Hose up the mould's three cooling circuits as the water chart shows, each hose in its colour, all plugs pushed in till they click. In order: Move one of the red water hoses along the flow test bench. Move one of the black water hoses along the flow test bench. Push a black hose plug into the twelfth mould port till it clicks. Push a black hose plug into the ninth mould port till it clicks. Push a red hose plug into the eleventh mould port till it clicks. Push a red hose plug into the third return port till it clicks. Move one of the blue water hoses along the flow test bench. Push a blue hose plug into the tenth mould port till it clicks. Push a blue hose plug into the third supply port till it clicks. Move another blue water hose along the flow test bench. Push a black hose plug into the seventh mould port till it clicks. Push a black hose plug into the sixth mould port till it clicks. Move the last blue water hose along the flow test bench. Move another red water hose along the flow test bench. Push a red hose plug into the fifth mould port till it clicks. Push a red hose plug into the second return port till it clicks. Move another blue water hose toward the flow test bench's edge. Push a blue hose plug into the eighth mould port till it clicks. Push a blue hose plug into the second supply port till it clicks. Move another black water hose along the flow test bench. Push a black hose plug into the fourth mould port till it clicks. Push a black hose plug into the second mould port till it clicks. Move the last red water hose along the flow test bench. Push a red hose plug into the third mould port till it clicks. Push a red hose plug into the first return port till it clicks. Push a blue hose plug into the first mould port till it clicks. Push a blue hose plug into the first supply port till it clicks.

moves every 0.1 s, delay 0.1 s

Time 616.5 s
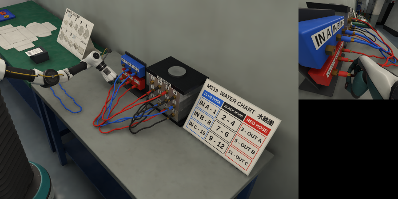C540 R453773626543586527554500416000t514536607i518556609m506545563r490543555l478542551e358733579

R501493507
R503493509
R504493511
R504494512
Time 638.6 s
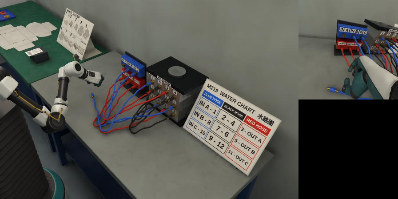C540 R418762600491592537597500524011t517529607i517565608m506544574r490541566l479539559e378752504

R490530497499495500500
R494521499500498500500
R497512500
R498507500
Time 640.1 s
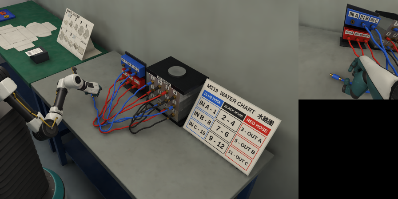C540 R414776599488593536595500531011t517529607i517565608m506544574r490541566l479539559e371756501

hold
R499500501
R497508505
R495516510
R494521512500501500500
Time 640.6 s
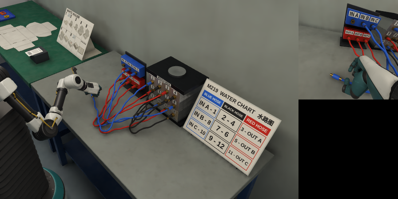C540 R414778600488593536595500531011t517529607i517565608m506544574r490541566l479539559e367759504

R494521512
R496519508
R497517504
R498512501500501500500
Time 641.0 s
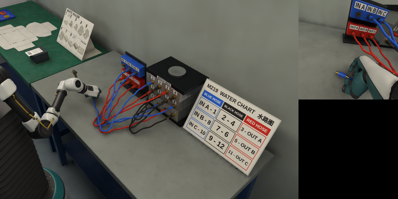C540 R412787605488593536595500530011t517529607i517565608m506544574r490541566l479539559e360764509

R499508500
R499503500
hold
hold
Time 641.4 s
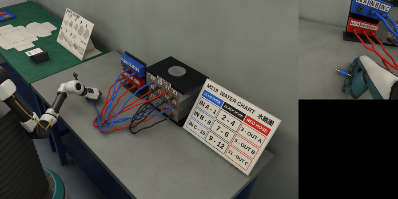C540 R412791605489593536596500530010t517529607i517565608m506544574r490541566l479539559e358765509

hold
hold
hold
Rt500504500i501495500
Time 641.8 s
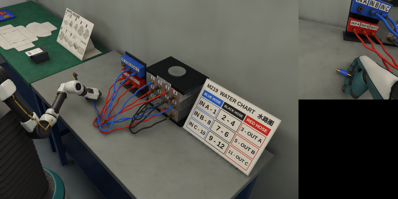C540 R412791605489593536596500530010t517529606i517565608m506544574r490541566l479539559e358765509

hold
Rt500504500i501495500
Ri500495500
Rt500502500i500499500
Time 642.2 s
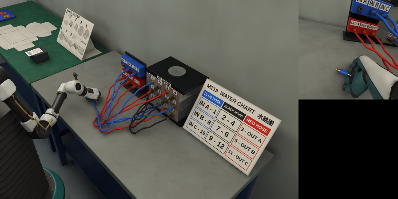C540 R412791605489593536596500530004t518533606i518560608m506544574r490541566l479539559e358765509

Rt500504497i501494496m500500499r500500499l500500499
Rt501512493i502487492m500500497r500500497l500500497
Rt502514492i503485491
R499498501t501510495i502490495m500500497r500500497l501500498
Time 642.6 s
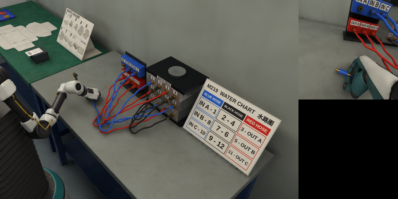C540 R412791605489593536596500529000t518535605i519556606m507544572r490541564l479540557e358765509

Rt500507497i501493497m500500497r500500497l501501498
Ri501493497m500500497r500500497l501501498
Rt501507497m500500497r500500497l500500498
Ri502492497m500500497r500500497l500500498
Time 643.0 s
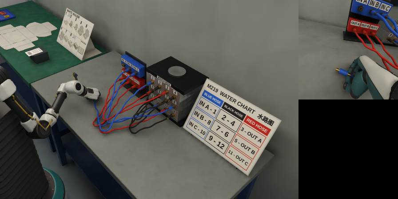C540 R412791605489593536596500529000t518535606i519556607m507544569r490541561l479540555e358765510

hold
R500497500t501508496m500500497r500501497l500501498
R501488501
R503479503500501500500i500491496m500501497
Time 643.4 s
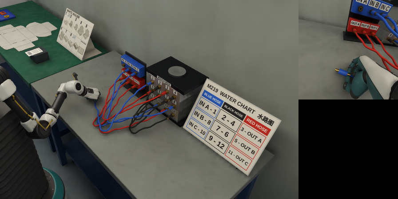C540 R412790605489593536596500529000t518535606i520556608m507544565r490541558l479541552e359764510

R509472506501506500500r499501499l500501499
R515469510501512500500
R518473512502515500500
R519479512502517500500t501510495i502491495r500501499
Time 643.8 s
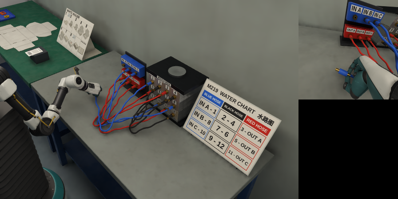C540 R417779608493592538598500518000t518535606i519555608m507545563r490542556l478542551e362763518

R519483512502518500500t501509496
R518484512502519500500t501510495
R518485511502519499500t501512494i502489494
R517486511503518499500t501510495i501490495
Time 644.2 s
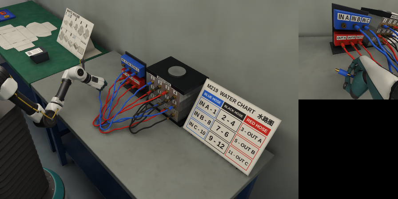C540 R426773613503591542600501492000t518535606i519555608m507545563r490543556l478542551e362761532

R516485510503518499500t501509496i502491496
R515485509502519499500i502491495
R514484507502519499500t501511495
R513483506502518499500t501510495
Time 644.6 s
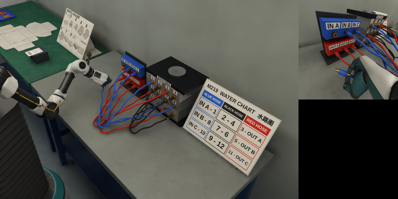C540 R434767617515589543594500466001t518534607i519555608m507545563r490543556l478542551e362757545

R512481505502518498500
R511479503502518498500
R510478501502518498500
R510478501502518499500
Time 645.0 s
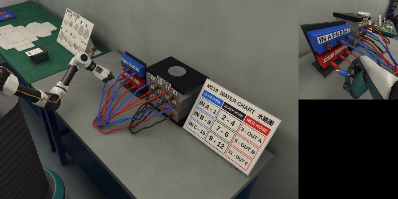C540 R440760619528587540582500443000t517535606i519555608m507545563r490543556l478542551e363750556

R511482503502516499500
R512486505501514498500
R511494506501509499500
R509498506
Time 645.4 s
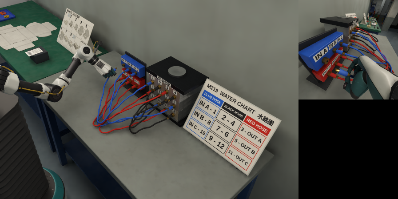C540 R446754620538586534567500426000t517535606i519555608m507545563r490543556l478542551e365743564

R506500504500501500500
R503499502500501499500
hold
hold
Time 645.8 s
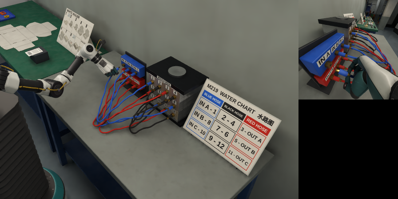C540 R449754622539586534566500424000t517535606i519555608m507545563r490543556l478542551e366741566

hold
hold
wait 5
R503497500500502500500
R508497501500504500500
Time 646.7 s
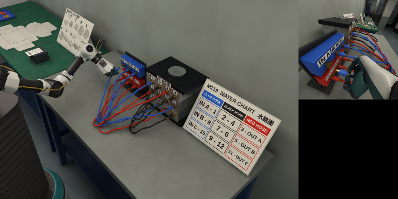C540 R449754622539586534565500424000t517535606i519555608m507545563r490543556l478542551e366740566

R508497503
R505497503500502500500
hold
R499497500
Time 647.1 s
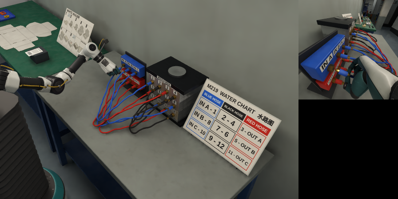C540 R452754623540586532562500422000t517535606i519555608m507545563r490543556l478542551e367736569

hold
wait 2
R500497501
R500496501
R501496502
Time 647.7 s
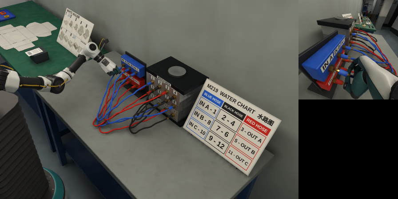C540 R453753624540586532562500422000t517535606i519555608m507545563r490543556l478542551e368736569

R501497502
R502497502
R502497502
hold
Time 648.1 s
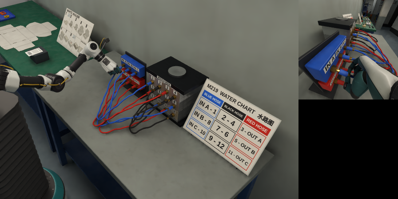C540 R454753625540586532562500422000t517535606i519555608m507545563r490543556l478542551e368734570

R501496501t502511495i501489494
R500494501t503513493i502488492
R499491502t503515492i501486491
R497488503t503516491i500485490
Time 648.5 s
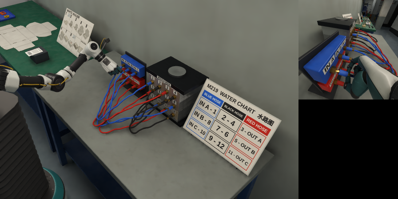C540 R454753625540586532562500422000t515536606i519555608m507545563r490543556l478542551e368733571

R497488502t504517490i503483488
R498488502t505518490i504482488
R499488502
R499490502
